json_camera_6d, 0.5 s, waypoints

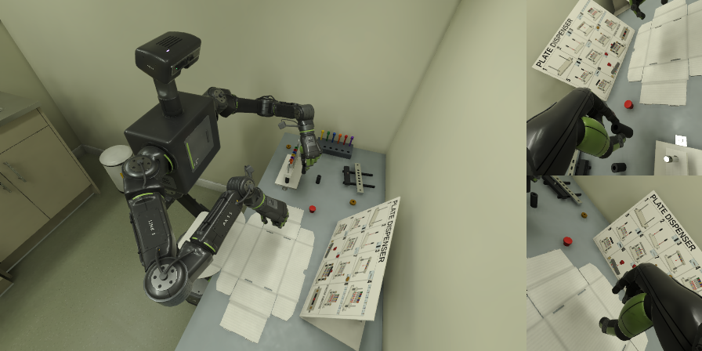R 39 159 855, -1 69 72, 100 0 2, 28, tips 15 17 124, 15 76 125, 6 43 74, -10 40 66, -21 39 59. L 181 -42 1057, 0 69 72, -29 -69 66, 6, tips 15 -31 124, 15 -61 126, 7 -44 65, -10 -41 57, -21 -40 52. Base. Camera 897, 1 -70 -72
{"right": {"position": [0.039, 0.159, 0.855], "rotation": [-0.011, -0.720, 0.694, 1.000, 0.001, 0.017], "gripper": 0.028, "thumb": [0.015, 0.017, 0.124], "index": [0.015, 0.076, 0.125], "middle": [0.006, 0.043, 0.074], "ring": [-0.010, 0.040, 0.066], "little": [-0.021, 0.039, 0.059]}, "left": {"position": [0.181, -0.042, 1.057], "rotation": [-0.957, 0.208, -0.204, -0.291, -0.689, 0.664], "gripper": 0.006, "thumb": [0.015, -0.031, 0.124], "index": [0.015, -0.061, 0.126], "middle": [0.007, -0.044, 0.065], "ring": [-0.010, -0.041, 0.057], "little": [-0.021, -0.040, 0.052]}, "base": [0.000, 0.000, 0.000]}

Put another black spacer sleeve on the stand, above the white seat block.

{"right": {"position": [0.039, 0.159, 0.855], "rotation": [-0.003, -0.719, 0.695, 1.000, 0.003, 0.008], "gripper": 0.028, "thumb": [0.015, 0.016, 0.124], "index": [0.015, 0.077, 0.125], "middle": [0.006, 0.043, 0.074], "ring": [-0.010, 0.040, 0.066], "little": [-0.021, 0.039, 0.059]}, "left": {"position": [0.121, -0.098, 1.066], "rotation": [-0.940, 0.237, -0.245, -0.341, -0.680, 0.649], "gripper": 0.000, "thumb": [0.016, -0.040, 0.122], "index": [0.017, -0.053, 0.123], "middle": [0.007, -0.044, 0.064], "ring": [-0.010, -0.043, 0.056], "little": [-0.021, -0.041, 0.051]}, "base": [0.000, 0.000, 0.000]}
